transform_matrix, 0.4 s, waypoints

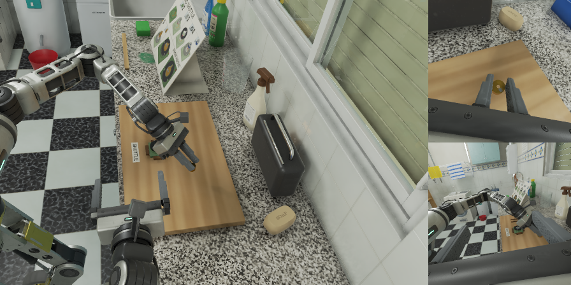R 417 -106 1227, -11 99 -7, 99 11 8, 110. L 566 148 997, 67 -33 -67, -44 -90 0, 23. Base. Camera 481 -556 1798, 14 70 -70, 99 -8 11
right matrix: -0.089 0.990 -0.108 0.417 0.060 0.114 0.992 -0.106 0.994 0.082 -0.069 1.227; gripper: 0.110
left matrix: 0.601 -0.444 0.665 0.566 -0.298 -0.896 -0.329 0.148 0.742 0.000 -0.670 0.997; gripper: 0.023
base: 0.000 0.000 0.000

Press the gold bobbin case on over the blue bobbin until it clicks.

right matrix: -0.089 0.990 -0.108 0.417 0.060 0.114 0.992 -0.106 0.994 0.082 -0.070 1.227
left matrix: 0.411 -0.793 0.450 0.531 -0.531 -0.610 -0.588 0.192 0.740 0.003 -0.672 1.001; gripper: 0.000
